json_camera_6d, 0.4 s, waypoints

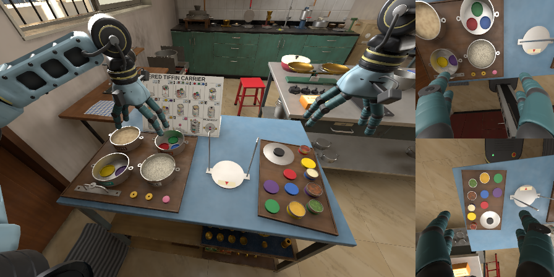R 326 -42 403, 0 72 69, -97 -16 17, 112, tips 19 -66 131, 19 66 131, -19 66 131, -19 -66 131. L -191 -41 466, 0 72 69, 97 16 -17, 112, tips 19 66 131, 19 -66 131, -19 -66 131, -19 66 131. Base. Head 14 44. Camera 588, 0 -72 -69
{"right": {"position": [0.326, -0.042, 0.403], "rotation": [-0.234, 0.673, -0.702, -0.972, -0.161, 0.169], "gripper": 0.112, "thumb": [0.019, -0.066, 0.131], "index": [0.019, 0.066, 0.131], "middle": [-0.019, 0.066, 0.131], "ring": [-0.019, -0.066, 0.131]}, "left": {"position": [-0.191, -0.041, 0.466], "rotation": [0.233, -0.673, 0.702, 0.972, 0.161, -0.168], "gripper": 0.112, "thumb": [0.019, 0.066, 0.131], "index": [0.019, -0.066, 0.131], "middle": [-0.019, -0.066, 0.131], "ring": [-0.019, 0.066, 0.131]}, "base": [0.000, 0.000, 0.000], "head": [0.236, 0.764]}

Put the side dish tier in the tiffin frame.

{"right": {"position": [0.326, -0.042, 0.403], "rotation": [-0.234, 0.673, -0.702, -0.972, -0.161, 0.169], "gripper": 0.112, "thumb": [0.019, -0.066, 0.131], "index": [0.019, 0.066, 0.131], "middle": [-0.019, 0.066, 0.131], "ring": [-0.019, -0.066, 0.131]}, "left": {"position": [-0.190, -0.041, 0.465], "rotation": [0.233, -0.673, 0.702, 0.972, 0.161, -0.169], "gripper": 0.112, "thumb": [0.019, 0.066, 0.131], "index": [0.019, -0.066, 0.131], "middle": [-0.019, -0.066, 0.131], "ring": [-0.019, 0.066, 0.131]}, "base": [0.046, -0.054, 0.093], "head": [0.236, 0.764]}
